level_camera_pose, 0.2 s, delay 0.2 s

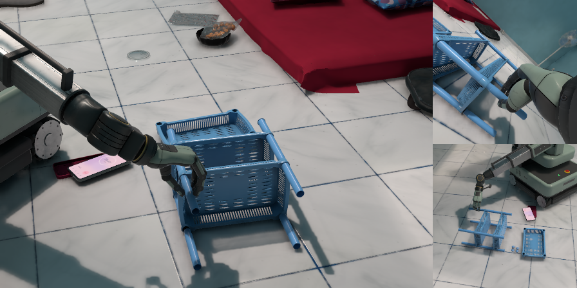R -70 827 1199, 27 96 0, 91 -25 34, 13, tips 15 31 124, 21 60 125, 5 58 125, -13 55 122. Camera 989, -1 51 86, 100 1 0
R482707550527596500591475534013t500500500i500500500m500500500r500500500

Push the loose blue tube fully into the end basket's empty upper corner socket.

R482706550527596495592476531000t501522492i500487495m499493497r501496498
